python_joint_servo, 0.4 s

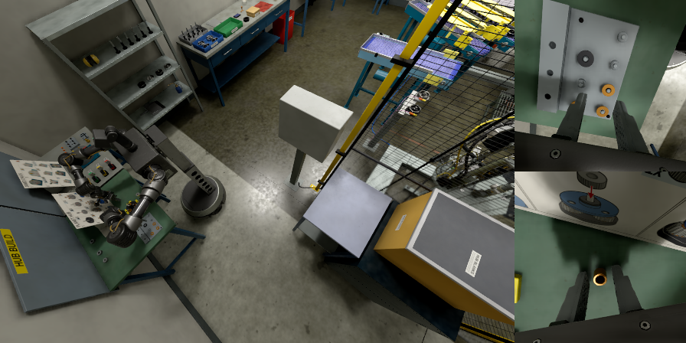R joints 95 19 -116 100 -65 0 136, 504 -158 876, 0 -1 -100, 56 -83 1, 30. L joints 110 40 -115 133 -71 3 95, 401 260 977, 0 0 -100, -100 -7 0, 35. Torso joints 758. Base. Camera -126 1110 2245, -25 -35 -90, -69 72 -9
right.servo_j([1.653, 0.335, -2.026, 1.750, -1.141, 0.001, 2.376])
right.gripper.move(0.030)
left.servo_j([1.915, 0.694, -2.001, 2.325, -1.241, 0.057, 1.650])
left.gripper.move(0.035)
torso.move(0.758)
base.move(0.000, 0.000, 0.000)

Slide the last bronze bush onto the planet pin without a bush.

right.servo_j([1.653, 0.335, -2.027, 1.748, -1.141, 0.002, 2.374])
right.gripper.move(0.000)
